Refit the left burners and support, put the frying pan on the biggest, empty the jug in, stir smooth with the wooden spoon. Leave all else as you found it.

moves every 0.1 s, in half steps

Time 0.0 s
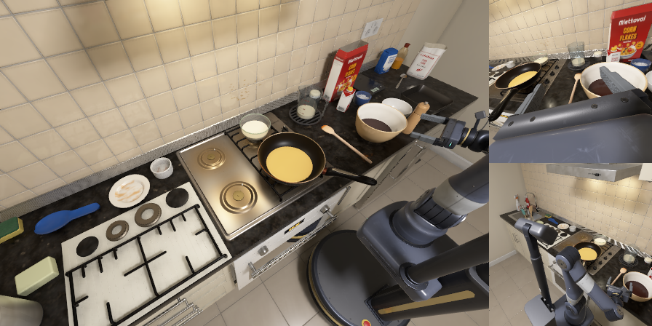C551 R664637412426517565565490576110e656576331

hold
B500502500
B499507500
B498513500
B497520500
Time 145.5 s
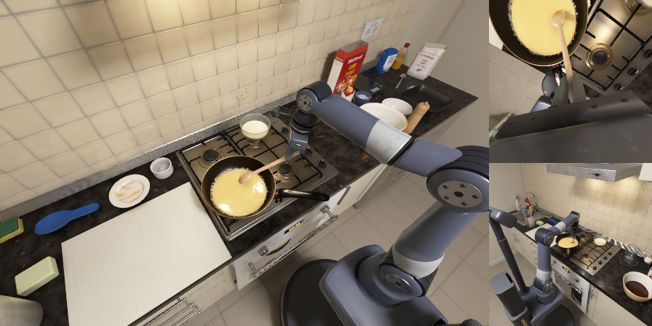C551 R534635370485599503520500598012e599578307

R525498443
R502498441
R475498451
R454498469
R448500502
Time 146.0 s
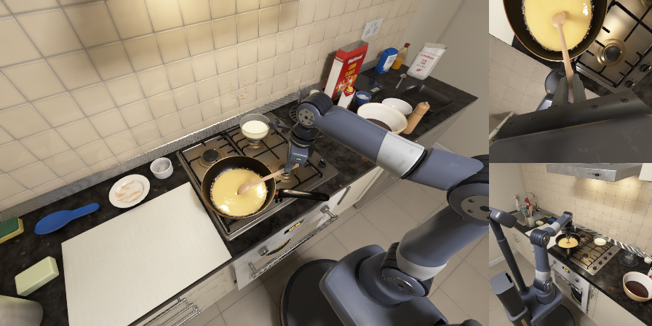C551 R529635358485599503520500598012e603577301

R455500532
R478500551
R504500559
R530498555
R550498540
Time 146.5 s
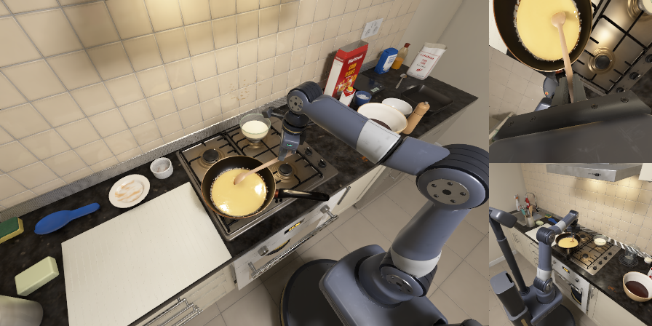C551 R527635371485599503520500598012e596579310

R561498520
R565498505
R562498485
R559498468
R549498456
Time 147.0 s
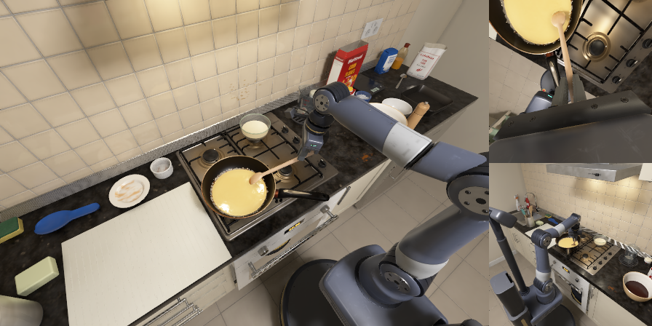C551 R544635370485599503520500598012e605577303

R538498447
R522498443
R509498448
R502500469
hold
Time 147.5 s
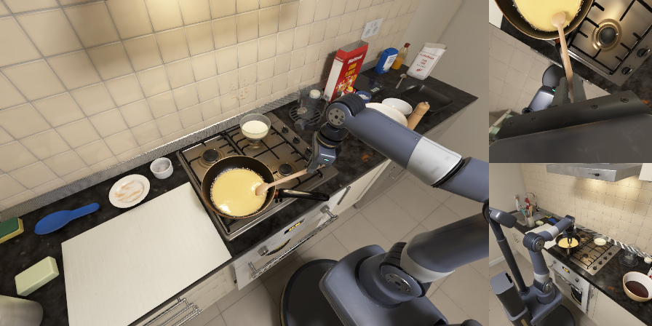C551 R549635357485599503519500598012e613575292

hold
hold
hold
hold
hold
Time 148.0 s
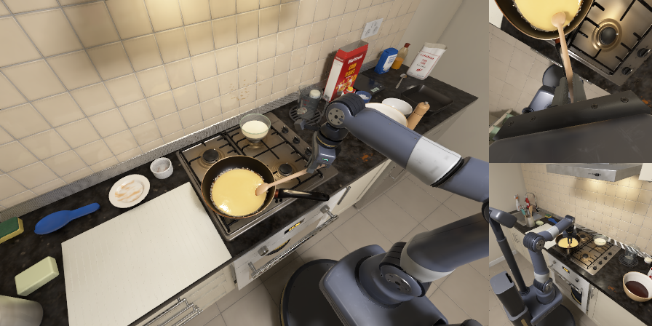C551 R549635358485599503520500598012e613576292

hold
R493498479
R483498458
R471498452
R458500457
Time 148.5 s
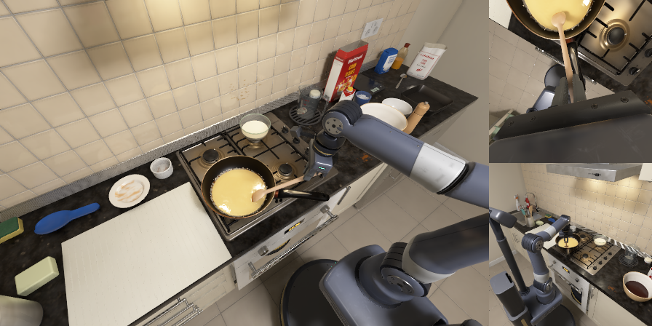C551 R544635349485599503520500598012e614575290

R446500472
R438500489
R441500512
R448500530
R468500547
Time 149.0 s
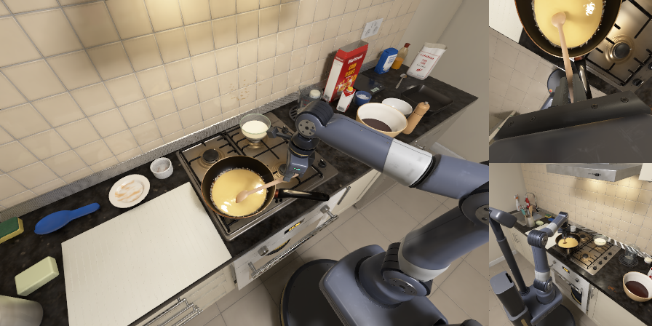C551 R528635351485599503520500598012e605576298

R495498557
R525498549
R548498531
R557498499
R552498472
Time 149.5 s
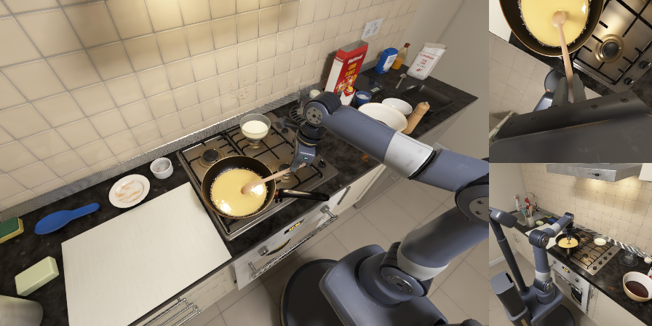C551 R537635358485599503520500598012e605576299

R535498450
R515498439
R491500441
R470500445
R454498458
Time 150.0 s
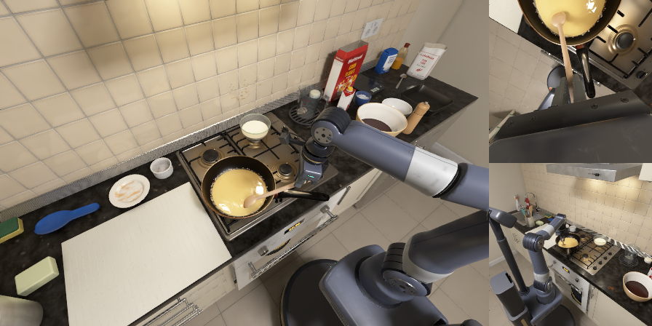C551 R536635343485599503520500598012e613575292

R446498472
R438500489
R436500505
R442500522
R448500536
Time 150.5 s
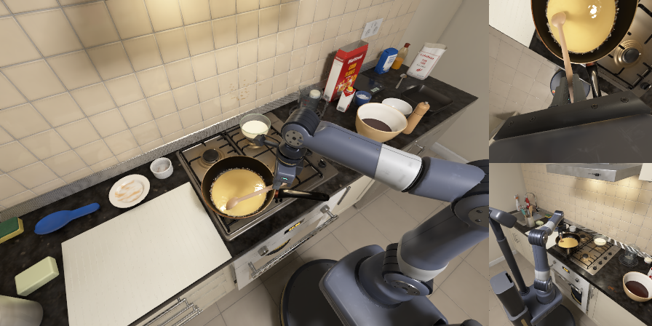C551 R519635343485599503520500598012e602577298

R461500549
R472500557
R489498562
R505498564
R525498558
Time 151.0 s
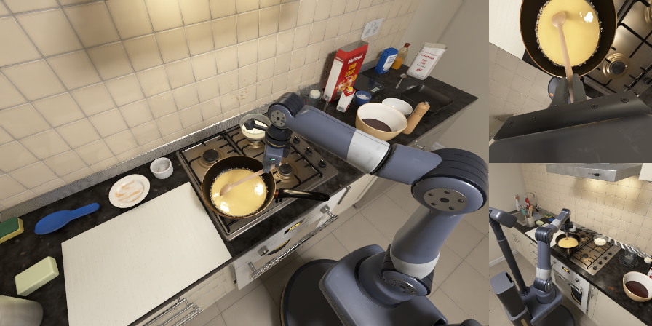C551 R515635359485599502519500598012e591580307

R539498549
R554498533
R562498513
R561498487
R548498463
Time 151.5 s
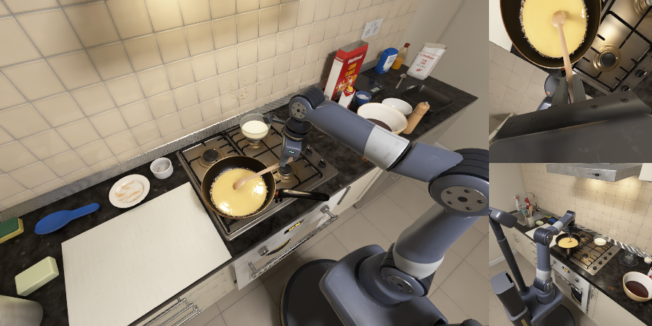C551 R529635363485599503520500598012e598578306

R521498447
R491498446
R463500464
R446500487
R445500513
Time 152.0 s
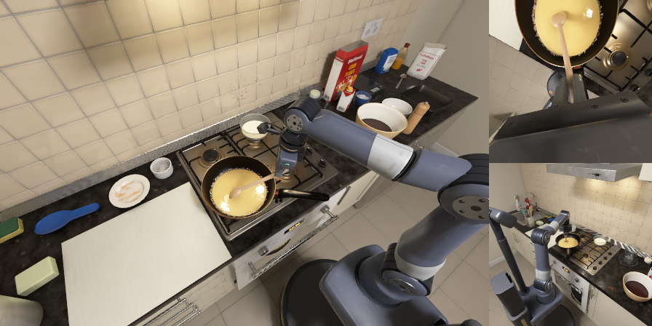C551 R522635354485599503519500598012e599577302

R452500535
R468500553
R487498562
R508498564
R525498561
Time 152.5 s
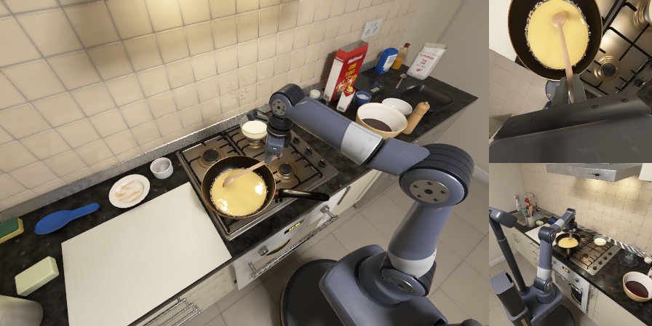C551 R517635369485599503519500598012e589582312

R542498552
R553500538
R561498523
R567498509
R566498492
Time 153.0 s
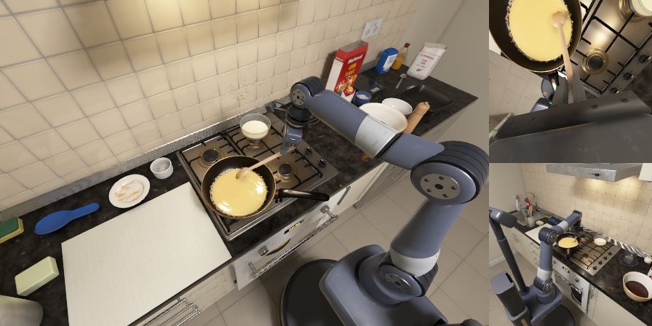C551 R532635377485599503520500598012e595580312

R562498477
R555498461
R542498451
R526498442
R508498438
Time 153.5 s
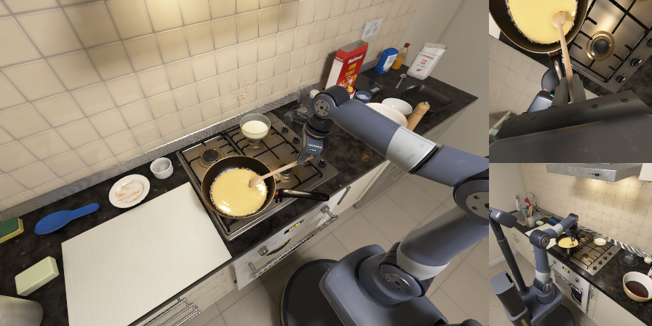C551 R543635364485599503520500598012e606576300

R487498439
R468498449
R453500471
R445500496
R454500525
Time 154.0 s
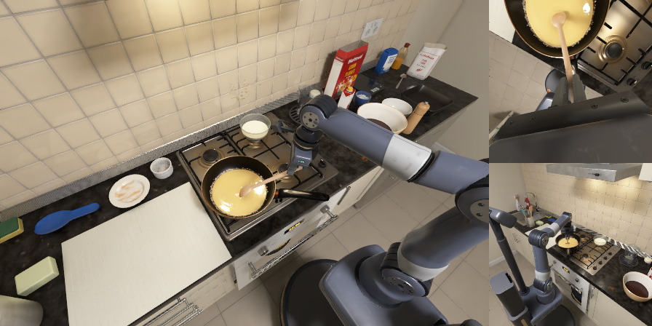C551 R532635357485599503520500598012e605576299

R471500547
R503500554
R532498548
R553496529
R562498508
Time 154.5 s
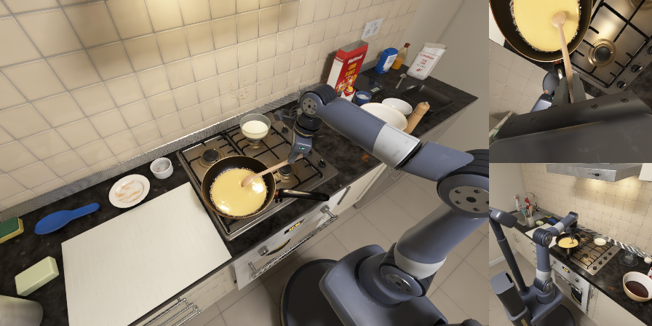C551 R535635367485599503520500598012e602577304

R562498482
R555498464
R542498449
R526500442
R508500438
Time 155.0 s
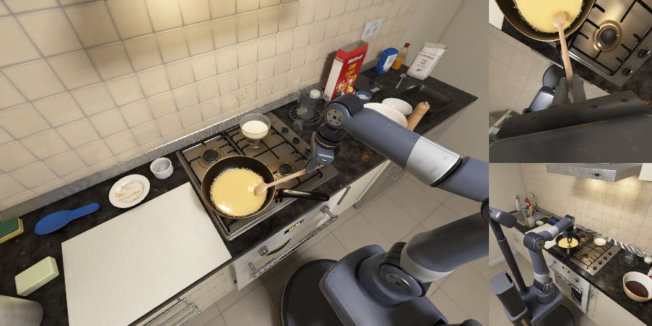C551 R548635356485599503520500598012e612576293

R492498439
R478498445
R473498456
R483500475
hold
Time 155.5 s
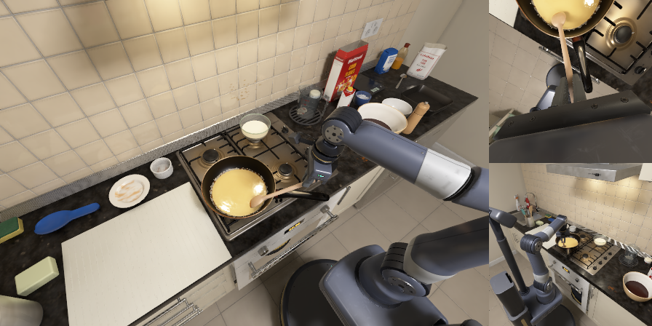C551 R543635344485599503520500598012e616576289

hold
hold
hold
hold
hold
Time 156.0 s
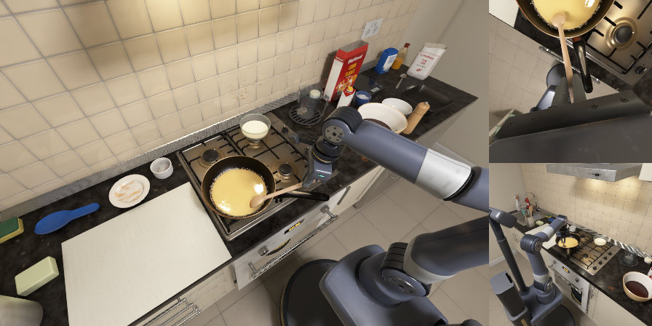C551 R543635344485599503520500598012e616576289

hold
R481498490
R460498481
R445500485
R436500497
